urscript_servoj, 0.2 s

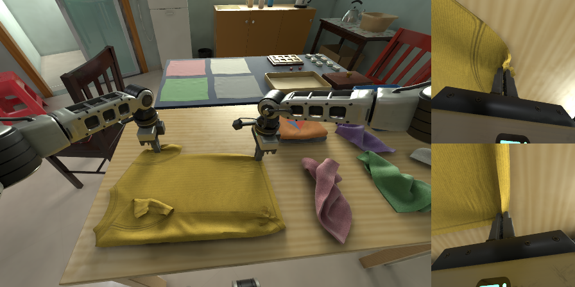R joints 83 37 -104 85 -94 71 -40, 489 -194 775, 0 0 -100, 100 -1 0, 4. L joints 73 21 -83 58 76 -81 -54, 563 160 775, 0 0 -100, 100 -1 0, 4. Torso joints 360. Base. Head -6 46. Camera 120 -8 1234, 69 -7 -72, -10 -99 0
servoj([1.4495, 0.6499, -1.8226, 1.4816, -1.6396, 1.2385, -0.7012]) # right
rq_move(247) # right
servoj([1.2655, 0.3725, -1.4529, 1.0060, 1.3233, -1.4222, -0.9487]) # left
rq_move(246) # left
set_torso([0.360])
set_base([0.000, 0.000, 0.0000])
set_head([-0.1013, 0.7983])

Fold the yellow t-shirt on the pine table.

servoj([1.4441, 0.6484, -1.8247, 1.4785, -1.6382, 1.2361, -0.7041]) # right
rq_move(255) # right
servoj([1.2704, 0.3880, -1.4786, 1.0389, 1.3409, -1.4143, -0.9270]) # left
rq_move(243) # left
set_base([0.000, 0.000, 0.0002])
